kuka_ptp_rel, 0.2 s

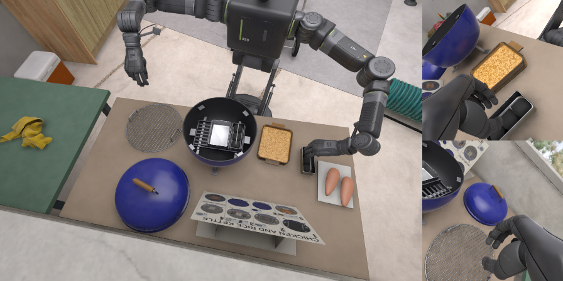R joints 116 75 -95 100 96 -68 4, 495 -370 302, 0 0 -100, 93 38 -1, 21, tips 15 29 124, 24 64 125, 6 65 126, -10 40 66, -21 39 59. L joints 83 67 -90 66 128 -81 -98, 462 433 94, 1 0 -100, 1 100 0, 22, tips 15 -28 124, 21 -65 125, 4 -66 125, -12 -66 121, -28 -67 109. Torso joints 244. Base. Camera 979 159 973, -41 -20 -89, -37 93 -3

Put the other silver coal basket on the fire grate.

L: PTP_REL {A1 -1.55, A2 -0.64, A3 0.09, A4 -1.00, A5 0.18, A6 0.94, A7 -1.20}
L: GRIP(21.8)
